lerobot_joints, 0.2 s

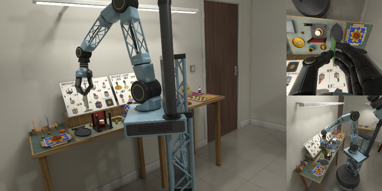R joints 42 6 11 120 8 51 -72, 511 -236 295, 11 7 -99, 80 59 13, 0, tips 0 -12 176, 30 10 178, 0 9 178, -30 9 178. Torso joints 521. Base. Camera 20 1085 502, 5 -98 -20, -100 -4 -9
{"j1.pos": 41.7, "j2.pos": 5.8, "j3.pos": 10.9, "j4.pos": 120.1, "j5.pos": 7.5, "j6.pos": 50.9, "j7.pos": -72.0, "grip.pos": 0, "thumb_x.pos": 0.0, "thumb_y.pos": -11.7, "thumb_z.pos": 175.5, "index_x.pos": 30.3, "index_y.pos": 9.5, "index_z.pos": 177.8, "middle_x.pos": 0.0, "middle_y.pos": 9.4, "middle_z.pos": 177.9, "ring_x.pos": -30.3, "ring_y.pos": 9.2, "ring_z.pos": 178.2, "t1.pos": 521.1, "forward.pos": 0.0, "left.pos": 0.0, "turn_left.pos": 0.0}

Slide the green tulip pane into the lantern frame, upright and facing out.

{"j1.pos": 43.0, "j2.pos": 3.4, "j3.pos": 9.7, "j4.pos": 125.8, "j5.pos": 8.5, "j6.pos": 48.5, "j7.pos": -75.4, "grip.pos": 0, "thumb_x.pos": 0.0, "thumb_y.pos": 10.3, "thumb_z.pos": 163.3, "index_x.pos": 30.3, "index_y.pos": -3.3, "index_z.pos": 172.0, "middle_x.pos": 0.0, "middle_y.pos": -3.6, "middle_z.pos": 172.3, "ring_x.pos": -30.3, "ring_y.pos": -4.7, "ring_z.pos": 172.3, "t1.pos": 521.1, "forward.pos": 0.0, "left.pos": 0.0, "turn_left.pos": 0.0}
